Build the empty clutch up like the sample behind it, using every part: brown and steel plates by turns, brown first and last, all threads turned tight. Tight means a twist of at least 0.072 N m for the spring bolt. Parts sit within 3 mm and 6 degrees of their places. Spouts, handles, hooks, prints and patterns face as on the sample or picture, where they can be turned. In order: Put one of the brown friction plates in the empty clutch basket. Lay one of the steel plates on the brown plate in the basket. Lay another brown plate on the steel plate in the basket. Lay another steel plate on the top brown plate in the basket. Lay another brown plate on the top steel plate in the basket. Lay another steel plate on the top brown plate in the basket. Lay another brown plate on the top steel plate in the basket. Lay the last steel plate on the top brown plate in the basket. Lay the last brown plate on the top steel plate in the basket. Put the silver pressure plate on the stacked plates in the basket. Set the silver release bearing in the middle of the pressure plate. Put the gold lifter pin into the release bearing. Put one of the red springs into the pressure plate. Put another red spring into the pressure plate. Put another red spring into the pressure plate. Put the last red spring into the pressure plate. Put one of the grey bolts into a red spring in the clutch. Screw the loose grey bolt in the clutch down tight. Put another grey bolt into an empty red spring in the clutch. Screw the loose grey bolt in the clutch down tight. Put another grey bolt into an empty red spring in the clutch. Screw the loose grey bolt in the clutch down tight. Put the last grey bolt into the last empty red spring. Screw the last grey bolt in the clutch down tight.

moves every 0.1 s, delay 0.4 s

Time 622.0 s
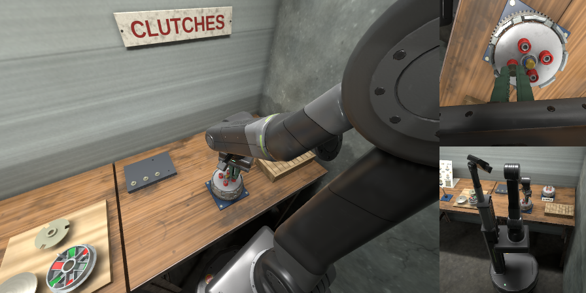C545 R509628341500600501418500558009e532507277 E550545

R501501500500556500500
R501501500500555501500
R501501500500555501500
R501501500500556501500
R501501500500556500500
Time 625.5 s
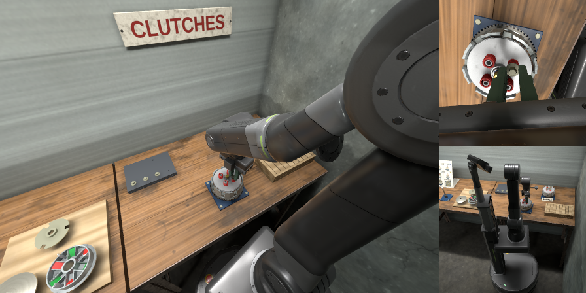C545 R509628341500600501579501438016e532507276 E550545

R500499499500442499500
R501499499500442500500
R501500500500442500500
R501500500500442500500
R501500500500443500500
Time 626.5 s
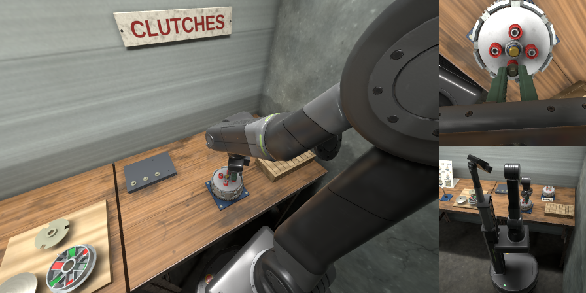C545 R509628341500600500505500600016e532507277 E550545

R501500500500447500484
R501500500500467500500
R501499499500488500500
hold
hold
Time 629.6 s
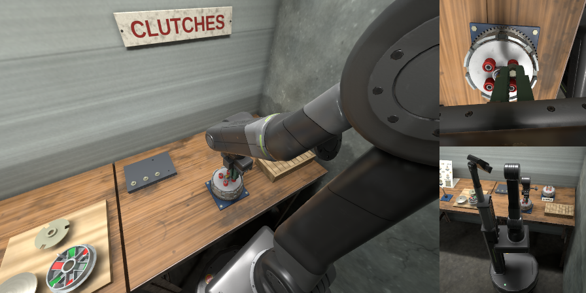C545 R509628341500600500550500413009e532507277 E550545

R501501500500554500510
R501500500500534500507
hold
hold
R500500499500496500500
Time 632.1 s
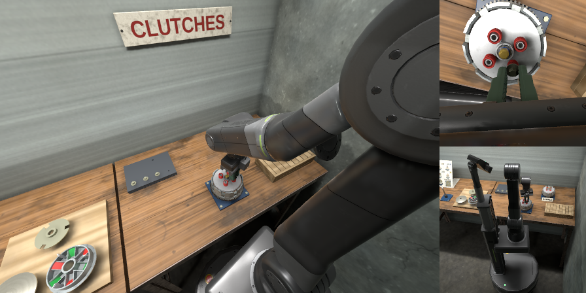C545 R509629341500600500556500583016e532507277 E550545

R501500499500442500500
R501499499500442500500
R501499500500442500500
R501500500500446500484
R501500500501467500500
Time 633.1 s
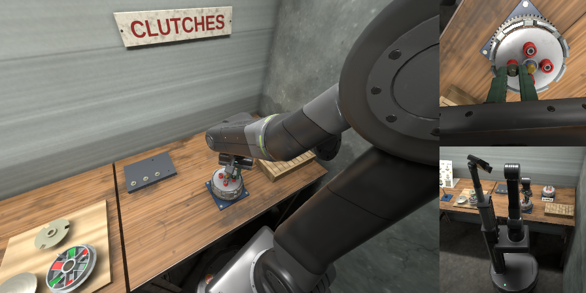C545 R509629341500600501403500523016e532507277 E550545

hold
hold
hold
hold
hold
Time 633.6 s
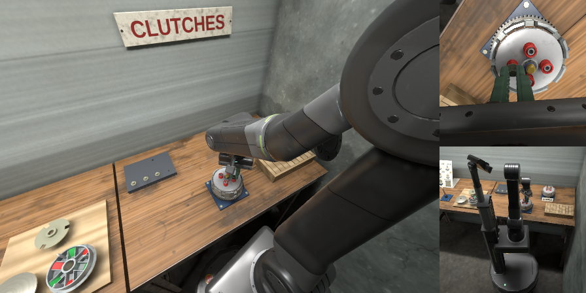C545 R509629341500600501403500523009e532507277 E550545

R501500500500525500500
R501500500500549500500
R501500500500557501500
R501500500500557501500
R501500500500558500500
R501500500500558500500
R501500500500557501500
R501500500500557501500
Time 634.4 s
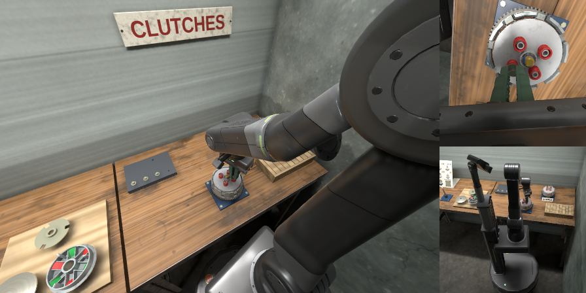C545 R509629341500600501431499572009e532507277 E550545

R501500500500558501500
R501500500500558500500
R501500500500558500500
R501500500500558501500
R501500500500558501500
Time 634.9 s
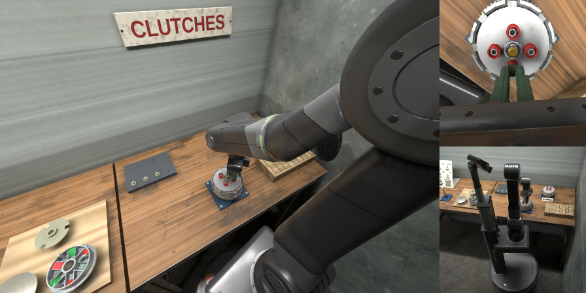C545 R509629341500600501532499595009e532507277 E550545

R501500500500558501500
R501500500500557501500
R501500500500557501500
R501500500500558501500
R501500500500558501500
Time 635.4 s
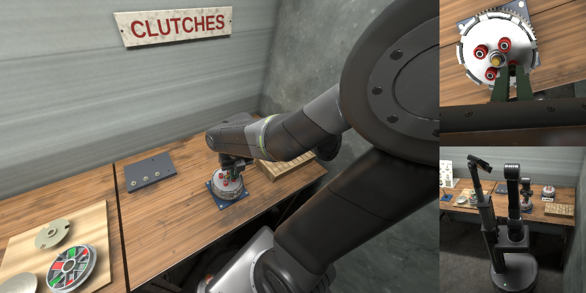C545 R509629341500600501599500515009e532507277 E550545

R501500500500558501500
R501500500500558500500
R501500500500558500500
R501500500500558501500
R501500500500557501500
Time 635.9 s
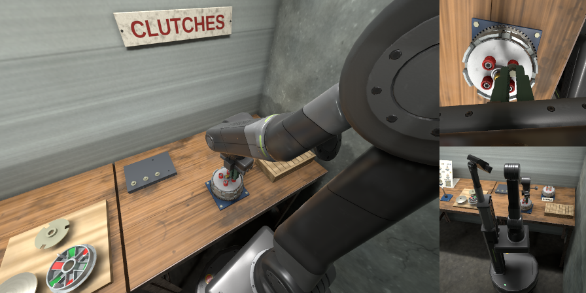C545 R509629341500600501559501419009e532507277 E550545

R501500500500553500510
R501500500500534500507
hold
hold
R500500499500496500500
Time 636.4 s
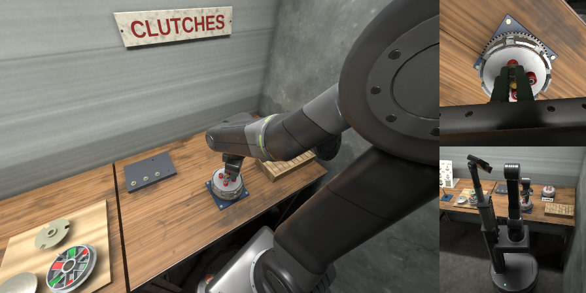C545 R509629341500600500456500410009e532507277 E550545

R500500499500476500500
R501500499500454500500
R501500500500444500500
R501500500500443500500
R501499500500442500500
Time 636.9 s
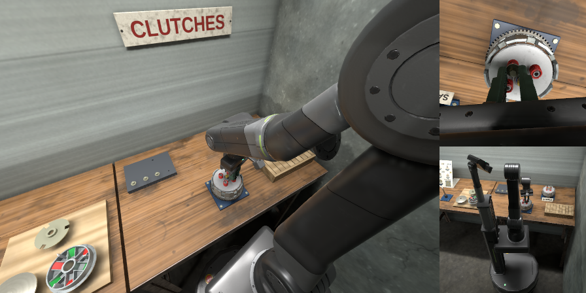C545 R509629341500600500433500426016e532507277 E550545

R501499499500442500500
R501500499501442500500
R501500500501442500500
R500499500500443499500
R500500500500443499500
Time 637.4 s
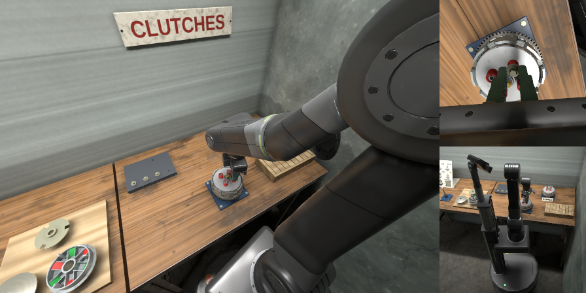C545 R509629341500600500525500403016e532507277 E550545

R501500499500442500500
R501500499500442500500
R501499500500442500500
R501500500500442499500
R501500500500443499500
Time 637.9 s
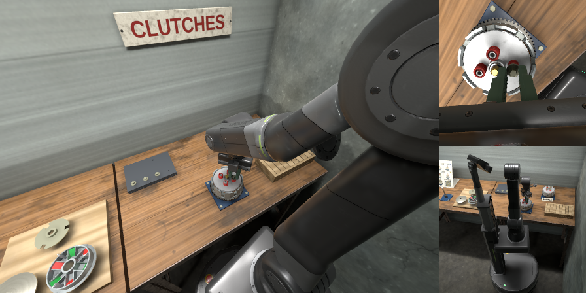C545 R509629341500600501597500477016e532507277 E550545

R501500499500443500500
R501499499500442500500
R501499500500442500500
R500500500500442500500
R500500500501443500500
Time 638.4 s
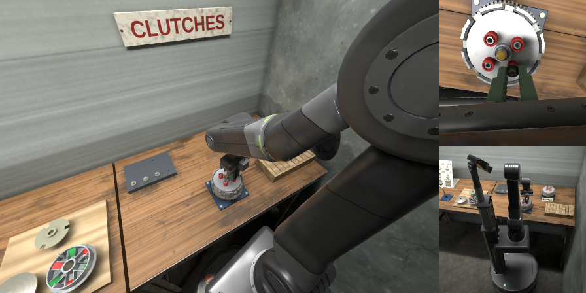C545 R509629341500600500565500576016e532507277 E550545

R501500499501443500500
R501500499500442500500
R501500500500442499500
R501499500500446500484
R501499499500467500500
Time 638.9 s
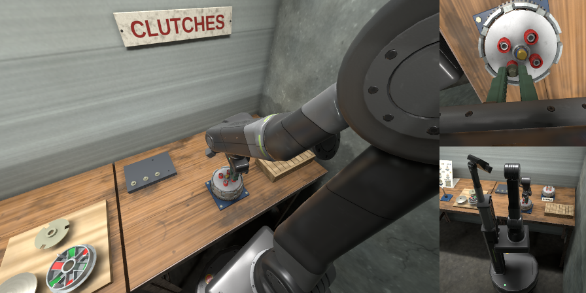C545 R509629341500600500463499593016e532507277 E550545

R501500500501488500500
hold
hold
hold
hold
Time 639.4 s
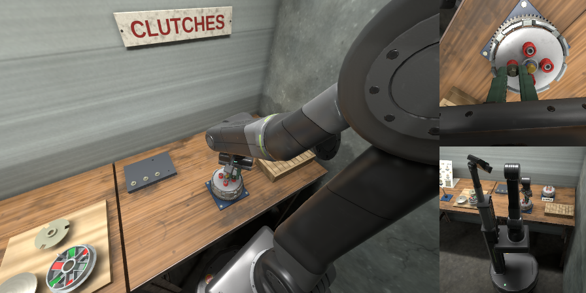C545 R509629341500600500403500525016e532507277 E550545

hold
hold
hold
R501499499500524500500
R501499499500549501500
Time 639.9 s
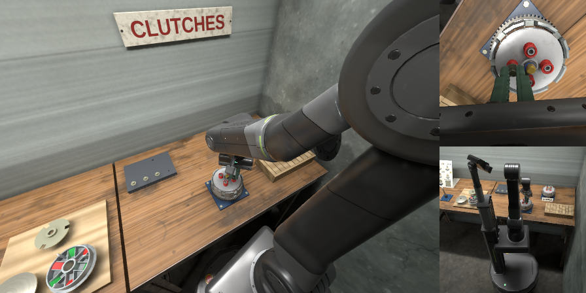C545 R509629341500600501403500523009e532507277 E550545

R500499499500557501500
R500499499499557501500
R500499499499558501500
R500499499500558500500
R500499499500558500500
R500499500500558501500
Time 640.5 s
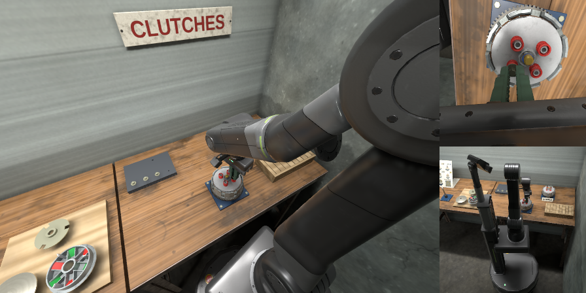C545 R509629341500600501439499579009e532507277 E550545

R500499500500557501500
R500500500500557501500
R500500500500558501500
R500500500500558501500
R500500500500558501500
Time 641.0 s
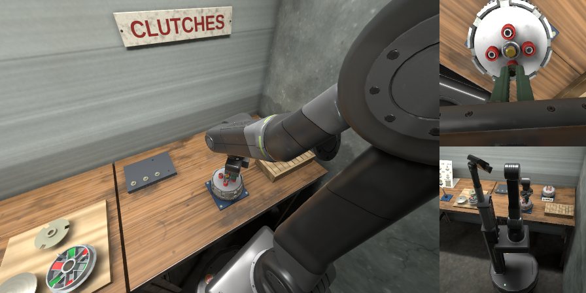C545 R509629341500600501543499591009e532507277 E550545

R500500500500558501500
R501500500500557501500
R501500500500557501500
R501500500500558501500
R501500500500558500500
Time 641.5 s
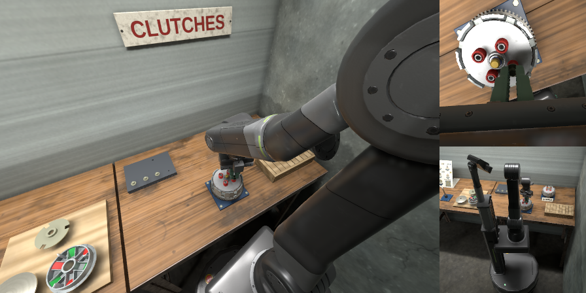C545 R509629341500600500600500504009e532507277 E550545

R501500500500558500500
R501500500500557500500
R501500500500557500500
R501500500501558501500
R501500500501558501500
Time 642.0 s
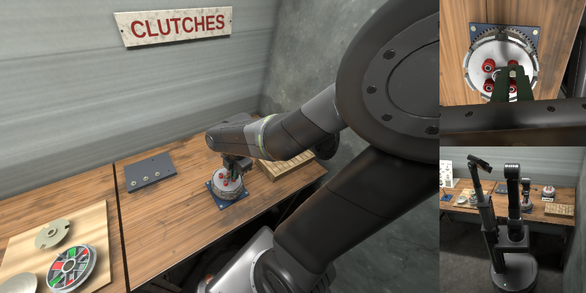C545 R509629341500600500550500413009e532507277 E550545

R501500500500554500510
R501500499500533500507
R501500499500512500500
hold
hold
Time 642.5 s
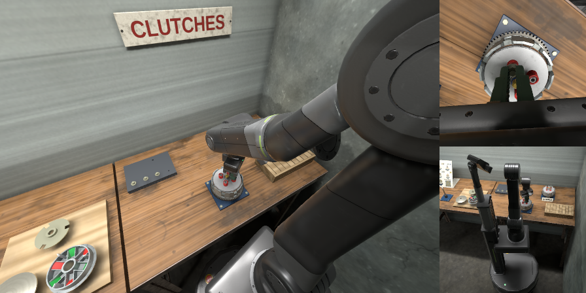C545 R509629341500600501447500415009e532507277 E550545

hold
R501499500500495500500
R501499500500475500500
R501499500500454500500
R500499500500445500500
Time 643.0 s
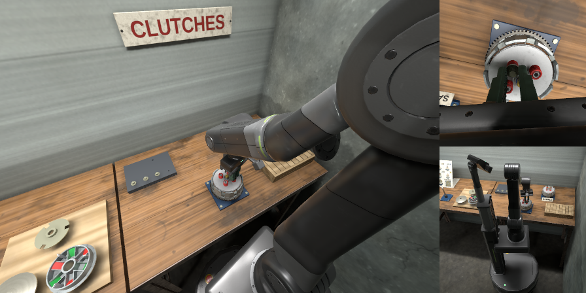C545 R509629341500600500431500428016e532507277 E550545

R500500500500443500500
R501500499500442500500
R501499499500442500500
R501499499500442500500
R501500500500442500500
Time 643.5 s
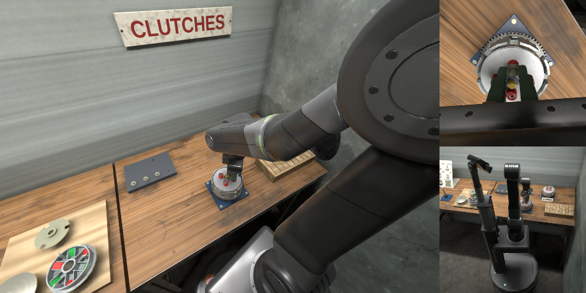C545 R509629341500600500492500400016e532507277 E550545

R501500500500443500500
R500500500500443500500
R501499499501442500500
R501499499501442499500
R501500500500442499500
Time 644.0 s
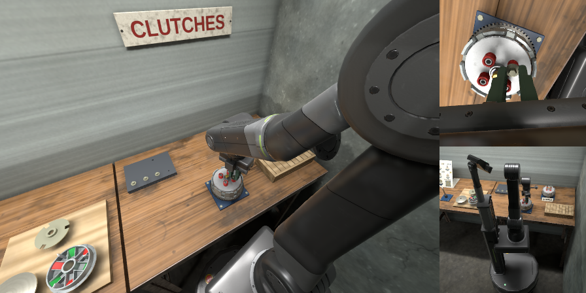C545 R509629341500600500585500448016e532507277 E550545

R500500500500442500500
R501500500500443500500
R501500499500443499500
R501500500500442499500
R501499500500442500500
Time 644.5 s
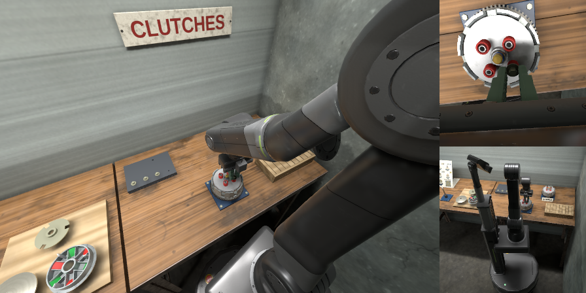C545 R509629341500600500586500551016e532507277 E550545

R501499500500443500500
R501500499500443500500
R500500499500442500500
R500500500501442500500
R501499500501442500500
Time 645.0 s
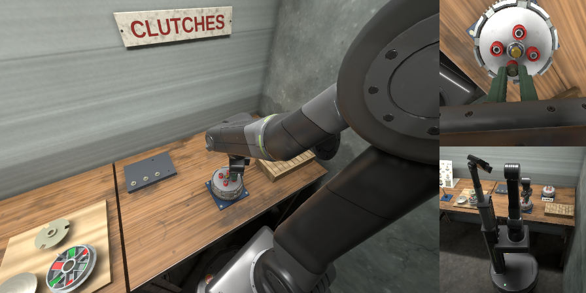C545 R509629341500600500494500600016e532507277 E550545

R501499499500446500484
R501500499500467500500
R501500500500488500500
hold
hold
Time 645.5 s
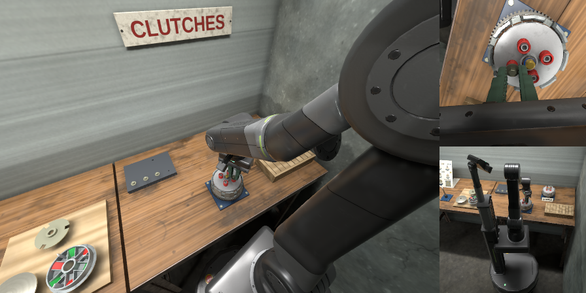C545 R509629341500600501409499542016e532507277 E550545

hold
R501500500500525500500
R501500500500549500500
R501500500500557500500
R501500500500557500500
R501500500500558500500
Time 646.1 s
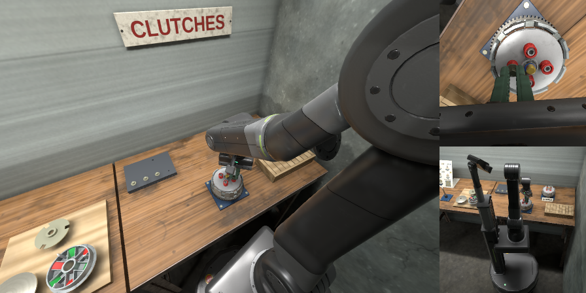C545 R509629341500600500403500523009e532507277 E550545

R501500500500558501500
R501500500500558501500
R501500500500558500500
R501500500500558500500
R501500499500558501500
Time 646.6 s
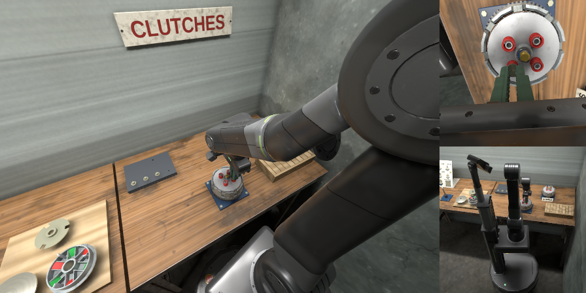C545 R509629341500600501468500595009e532507277 E550545

R501500499500558501500
R501500499500558501500
R501500499499557501500
R501500499499557501500
R501500499500558500500
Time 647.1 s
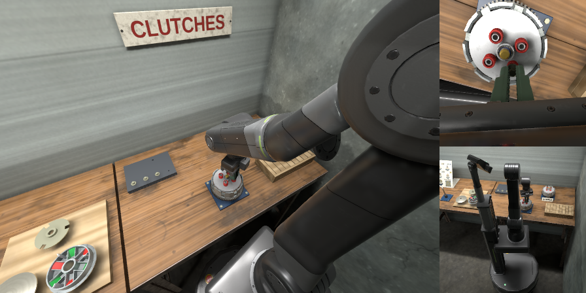C545 R509629341500600501569499572009e532507277 E550545

R501500499500558500500
R501500499500558501500
R500500499500558501500
R500500499500558501500
R500500499500558501500
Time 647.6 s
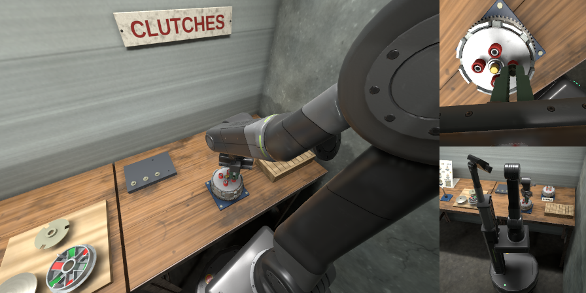C545 R509629341500600501596500472009e532507277 E550545

R500500500500558501500
R500500500500558501500
R500500500500558501500
R500500500500553501510
R500500500500533500507
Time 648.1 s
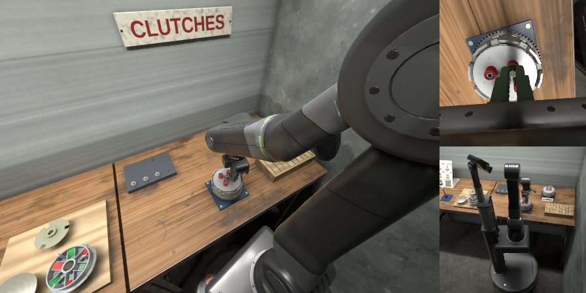C545 R509629341500600501519501402009e532507277 E550545

R500500500500512500500
hold
R501500499500496501500
R501500499500478500500
R501500500500459500500
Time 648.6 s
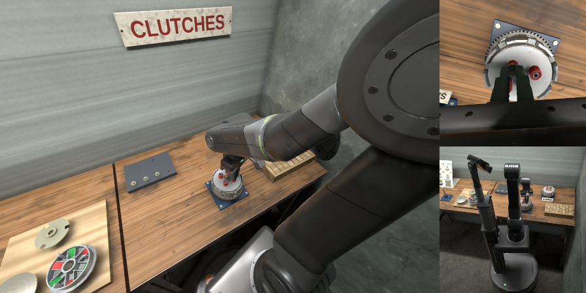C545 R509629341500600500432500427009e532507277 E550545

R501500500500450500500
R501500500500448500500
R501499499500448500500
R501499499500448500500
R501500500501448500500
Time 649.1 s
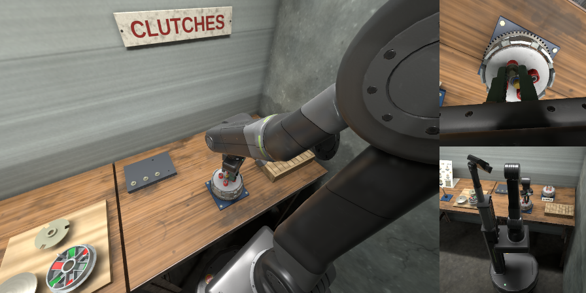C545 R509629341500600500457500410016e532507277 E550545

R500500500501448500500
R500500499500448500500
R501500499500448499500
R501500500500448499500
R501499500500448500500
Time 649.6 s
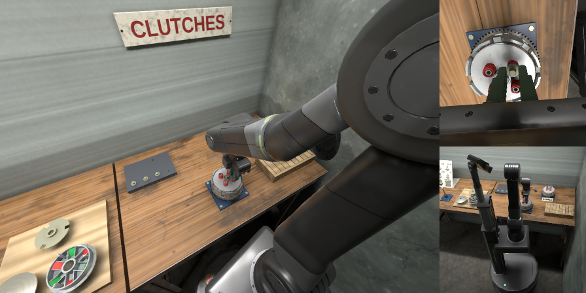C545 R509629341500600501551501414016e532507277 E550545

R501499500500449500500
R501500499500449500500
R501500499500448500500
R501500500500451499484
R500500500500470499500
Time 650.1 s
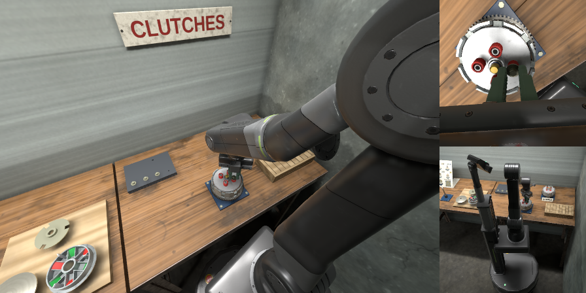C545 R509629341500600501600500495016e532507277 E550545

R500500500500490500500
hold
hold
hold
hold
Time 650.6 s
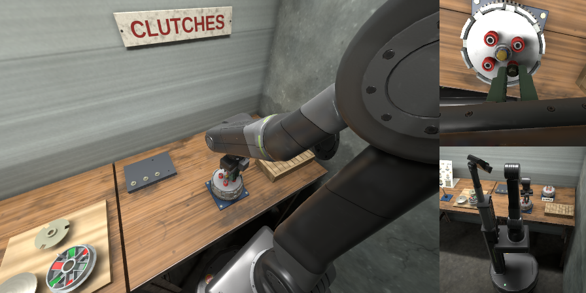C545 R509629341500600500570500571016e531507278 E550545

hold
R501499499500520500500
R501499499500540501500
R501499499500547501500
R501499499500547500500
R501499499500547500500
R501499499500548501500
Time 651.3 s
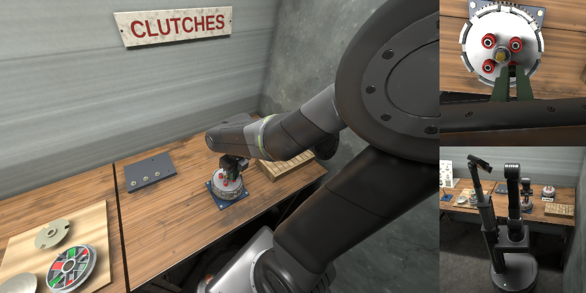C545 R509629341500600500583500556009e532507277 E550545

R501499499500548501500
R501500499500547501500
R500500499500545500500
R500500499500543500500
R500500499500541501500
